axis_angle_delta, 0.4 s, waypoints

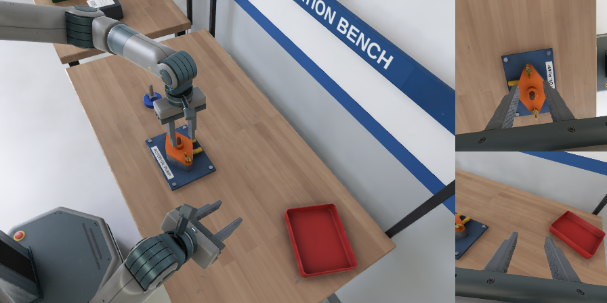R 591 -439 187, 78 25 -57, 30 -95 0, 55. L 611 -154 147, -1 -1 -100, -100 0 1, 48. Camera 383 -685 910, 35 46 -82, 86 -51 8

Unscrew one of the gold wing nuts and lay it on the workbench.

right position: 0.0 0.1 0.0
left position: 0.3 -2.2 -2.7; rotation: 0.97 -0.09 -0.21 0.7
